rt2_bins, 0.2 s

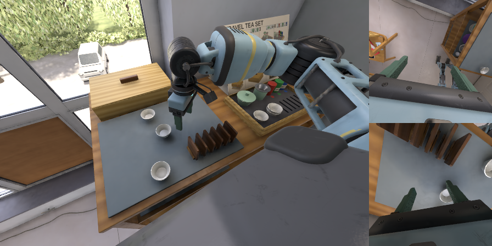R 463 -192 89, -1 -1 -100, -60 80 0, 76. L 445 380 292, 0 0 -100, 0 -100 0, 110. Base. Head -30 51. Camera 195 -38 440, 55 -32 -77, -50 -87 0

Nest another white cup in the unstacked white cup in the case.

0 138 161 125 128 128 128 80 128 128 128 128 128 128 0 128 128 128 128 128
